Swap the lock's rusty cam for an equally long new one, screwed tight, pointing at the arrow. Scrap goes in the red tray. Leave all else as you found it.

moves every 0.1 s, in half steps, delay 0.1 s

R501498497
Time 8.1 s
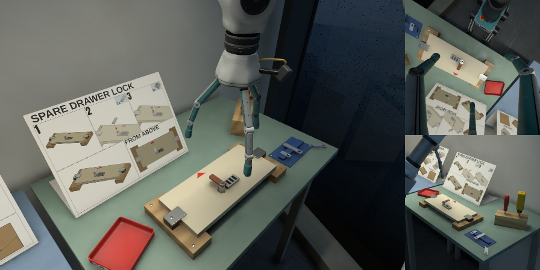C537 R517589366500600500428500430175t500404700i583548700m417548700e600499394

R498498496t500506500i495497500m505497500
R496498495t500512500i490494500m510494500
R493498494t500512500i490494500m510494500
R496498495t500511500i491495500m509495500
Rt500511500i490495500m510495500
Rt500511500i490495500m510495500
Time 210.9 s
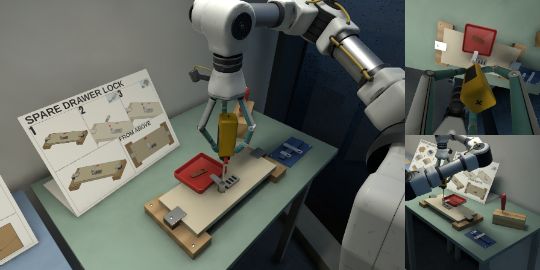C537 R516603380505600500587495549042t500477698i525516699m475516699e580541436

Rt499530490i440476468
hold
Rt499530490i438478468
hold
hold
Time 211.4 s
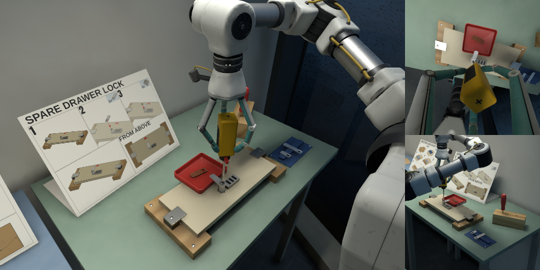C537 R516603380505600500587495549042t500477697i527514699m477517698e580541436

Rt499529491i437481468m556467465
Rt499527491i435488468m553461465
Ri434495470m550454463
Rt500528491i432505473m543447463
Rt500529490i430516475m529441465
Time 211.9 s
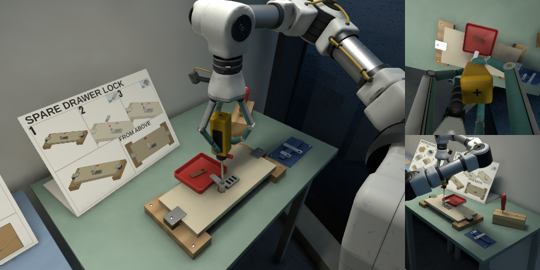C537 R516604380505600500587496549040t500483696i532479692m508523689e580541436

Rt501531489i432523479m527443466
Rt501531488i433524480m523441469
Rt501530488i437526484m517440474
Rt502529488m516438474
Rt502530485i448531490m516436471
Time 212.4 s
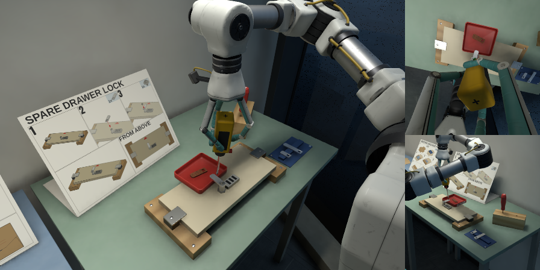C537 R516604380506600499587495549037t500490696i518472684m514527689e580542437

Rt502530485m515436472
Rt500531483i453512489m517454482
R499492498
R501488497502496499500
R500486496500482500500
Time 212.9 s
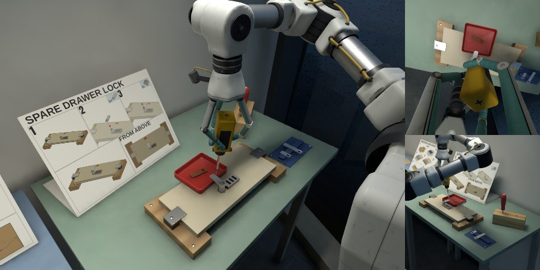C537 R516604380506600500587495549037t500494695i518472684m517530689e580541436

R502490495500466500500
R502494495500456500500
R502496495500458500500
R502492495500470500500
R500490496
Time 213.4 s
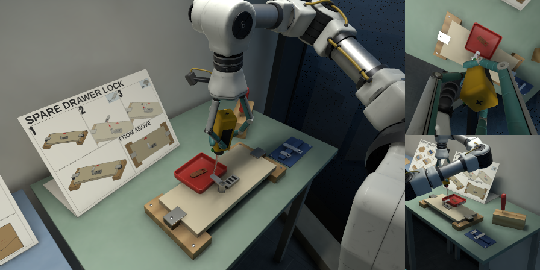C537 R517603380506600501572495569037t500494695i518472684m517530689e579542436

R501488497
R501488497
hold
hold
R498496496
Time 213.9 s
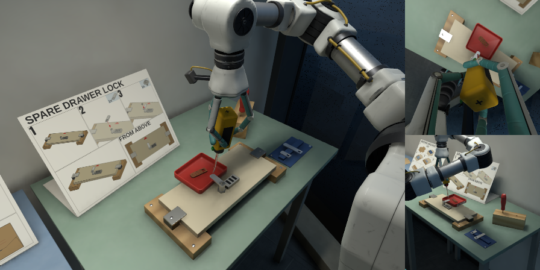C537 R517601380506600501569495572037t500494695i518472684m517530689e579542436

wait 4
R501490497
R501482497
R501476497
R503476501
R506478508499502498500
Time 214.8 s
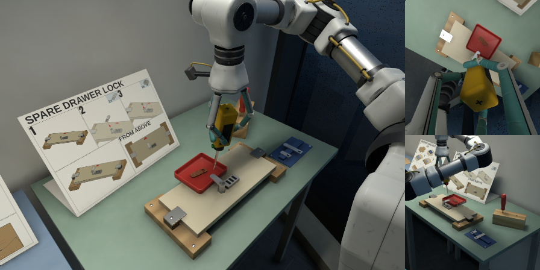C537 R517599380506600501569495572037t500494695i518472684m517530689e579541436

R510480517497504497500
R513482525495506498500
R516482530494506496500e538508516
R516484532493506494500e535510515
R517484534493506494500e536506512
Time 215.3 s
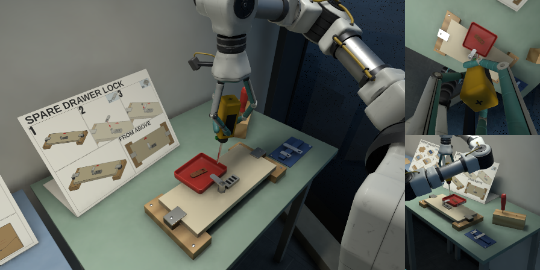C537 R519595385508600497571496570037t500494695i518472684m517530689e583541437

R517484534493508494500e541494508
R519482533493508494500e544488506
R518484531494506496500e537494505
R516484530494506496500e534500507
R511488526496506495500e522504505
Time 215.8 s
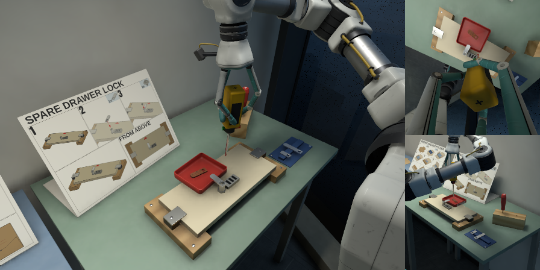C537 R524593393512599491575498566037t500494695i518472684m517530689e591540439

R510488517497504497500e518506505
R506492508e512504503
hold
hold
hold
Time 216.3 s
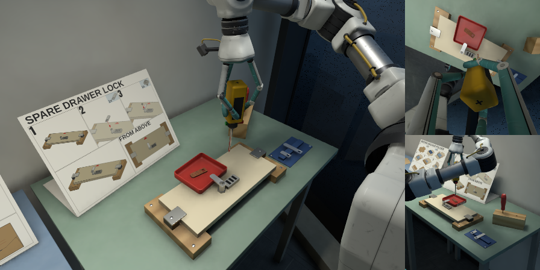C537 R525591396513598488576498565037t500494695i518472684m517530689e595541440

R508496514500502500500
R519496533500504500500e539498504
R532496558500508500500e562496505
R542496575502510499500e570500506
R551498591502514499500e580512508
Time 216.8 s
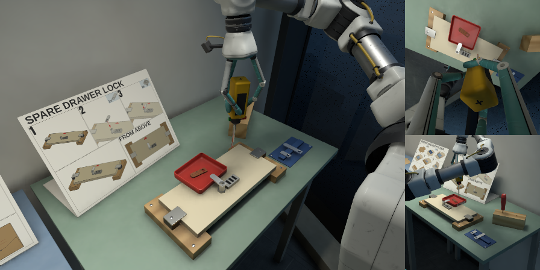C537 R529591403513598487578498562037t500494695i518472684m517530689e600540440

R556498602502514499500e582518507
R560496609503514501500e585506499
R560496611503514501500e580508497
R560494611502516499500e571512497
R560496609502516499500e563508494
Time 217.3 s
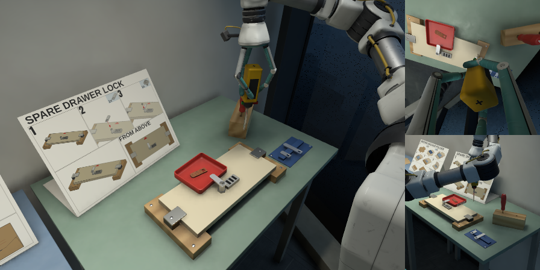C537 R541591427511598486585498553037t500494695i518472684m517530689e618542441

R560496609502516499500e553502492
R561496608502514499500e547504492
R561496608502514499500e539506494
R560496609502514499500e532500492
R559496607503514501500e524498494
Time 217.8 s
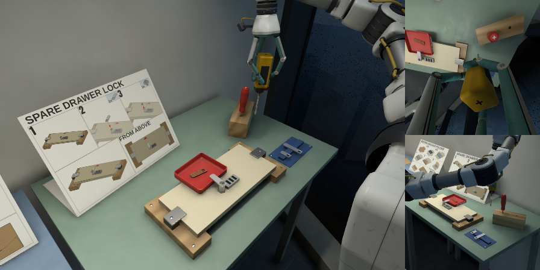C537 R555592453509598484590498543037t500494695i518472684m517530689e630543440

R556496602503514501500e515498495
R550496594502512499500
R543496582502512499500
R528496568504510498500
R513498558504510498500
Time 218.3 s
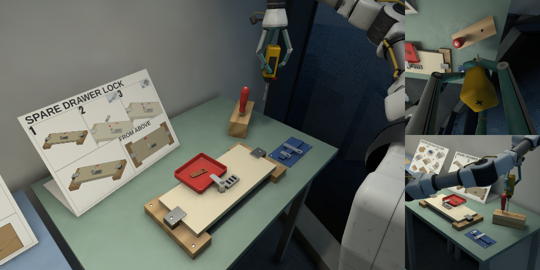C537 R566592475508598483594498533037t500494695i518472684m517530689e633543439

R494498546502508499500
R478502540502510499500
R460504533502510499500
R444506527503510501500
R435506522503510501500
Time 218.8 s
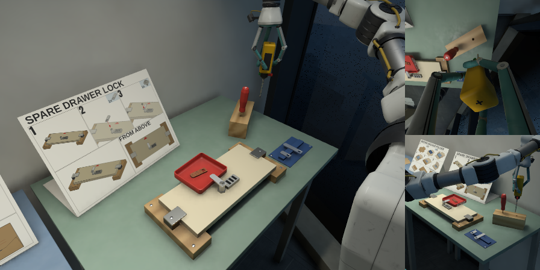C537 R562593486507598483597498526037t500494695i518472684m517530689e625543441

R436508518503510501500
R447510513502508499500
R462514508502506499500
R477518503
R491518500
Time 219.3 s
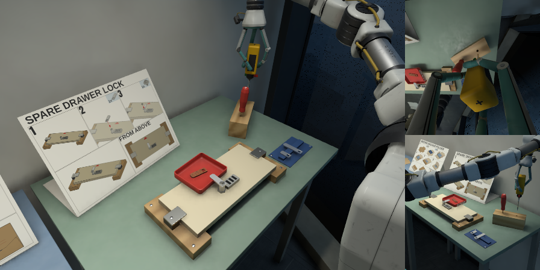C537 R550597490506598483598497520037t500494695i518472684m517530689e611544442

R498512496
hold
hold
hold
R502504495
R502514495
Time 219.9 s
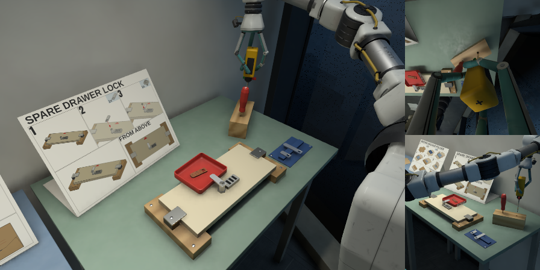C537 R549599490506598483598498520037t500494695i518472684m517530689e611545443

R502522495
R501522493
R501520493
R502516495
R500516496
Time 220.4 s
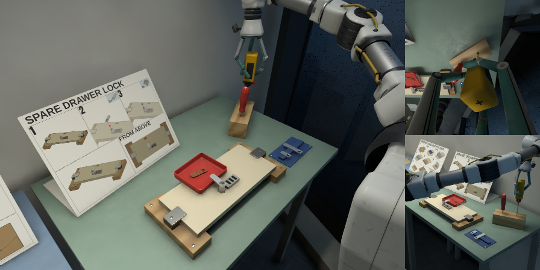C537 R550604490506598483598497520037t500494695i518472684m517530689e613547443

R500518496
R500526496
R500532496e502516504
R500538496e502516504
R500538496e502514504
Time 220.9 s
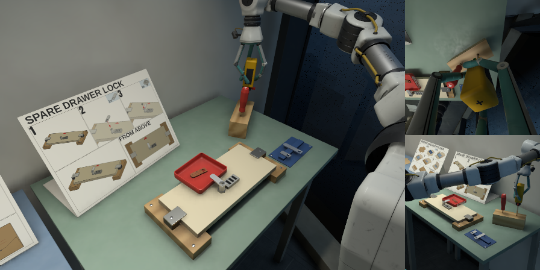C537 R550611490506598483598498520037t500494695i518472684m517530689e614550444

R501532497
R501524497
R501516497
R500512496
R500510496
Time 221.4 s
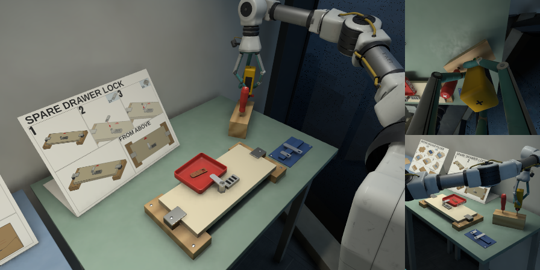C537 R550618490506598483598498520037t500494695i518472684m517530689e615552444

R500508496
R500504496
hold
hold
hold
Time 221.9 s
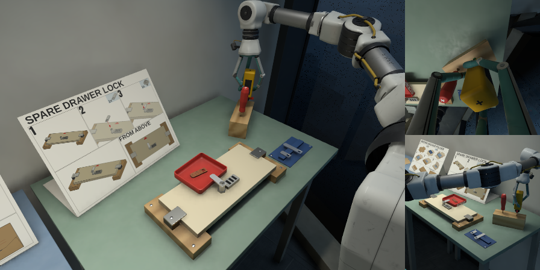C537 R550621490506598483598498520037t500494695i518472684m517530689e616553445

R501496497t500522487i460508491m515460483
Rt500498497i480518503m495472497
R500496496t500470503i510535513m464491508
Rt500462504i525544514m449502509
Rt500463504i532548512m450507506
Rt500484501i532540505m464508501
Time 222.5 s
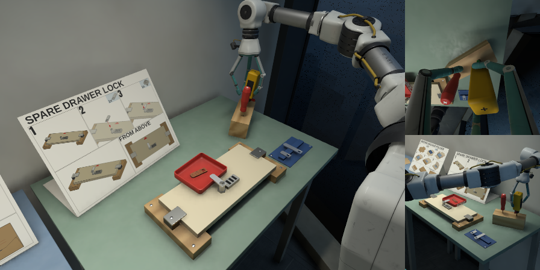C537 R549620489505598483598498520060t500459699i532503697m475526699e615553445

Rt500498500i518526500m486496500
Ri502514499m501493500
Ri490499500m507493500
Rt500501500i487490500
hold
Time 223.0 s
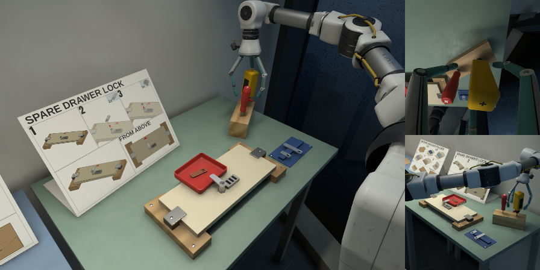C537 R550621489506598483598498520090t500452700i548532699m457524699e616553445

Ri495494500
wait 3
R499496498
R500496500503500501500
R500496500505500502500
R501496502508500503500
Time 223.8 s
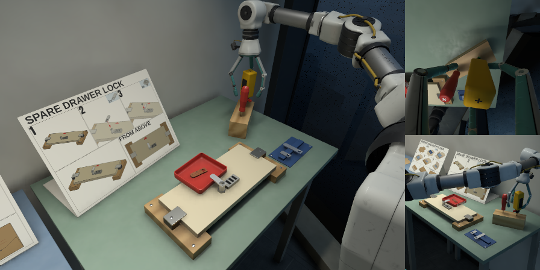C537 R550621490506598483598498520083t500452700i541524699m458524699e615553445

R501496502508500503500
R502496504508500503500
R502496504508498503500
R502496504508498503500
R499494503508498503500
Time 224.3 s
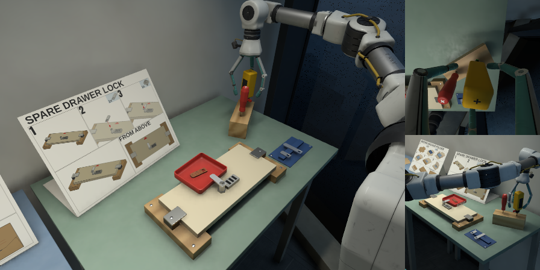C537 R550621492503599489598499520083t500452700i541524699m458524699e619552444

R499496503508500503500
R499496503508500503500
R502496504507500501500
R502496504507500501500
R501496502507500501500
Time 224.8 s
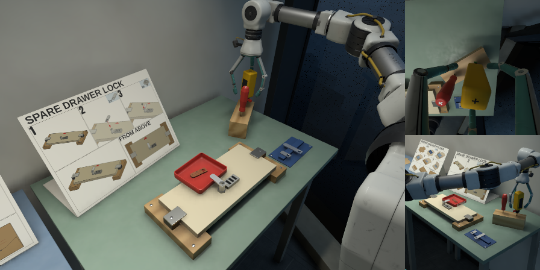C537 R550620493501600495598500520083t500452700i541524699m458524699e621552444

R501496502505500502500
R501496502505498502500
R500496500505498502500
hold
R501496497
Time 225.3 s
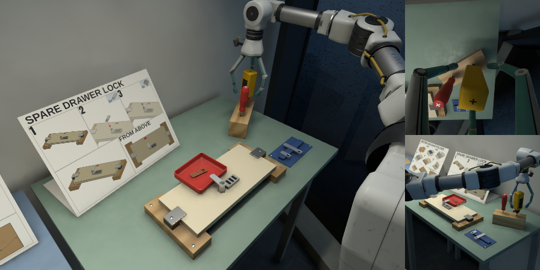C537 R550620495500600499598500521083t500452700i541524699m458524699e623552444

hold
hold
hold
R498496496500504500500t500503500i498499500m502499500
R499498498500508500500t500508500i493496500m507496500
R499498498500514500500t500512500i490494500m510494500
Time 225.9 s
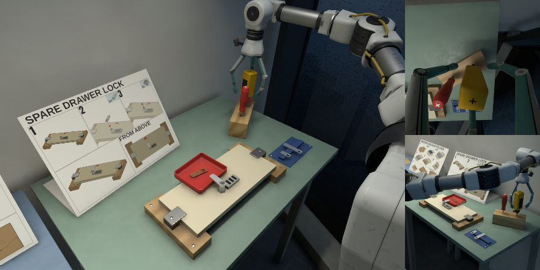C537 R550620495500600500598500521082t500453700i541524699m458524699e624552443

R499498498500516500500t500505500i496498500m504498500
R499498498500516500500t500512498i485491498m515492498
R498498496500514500500t500503500i498499500m502499500
R498498496502512499500t500507499i493496499m507496499
R498496496502508499500t500497501i503502501m497502501
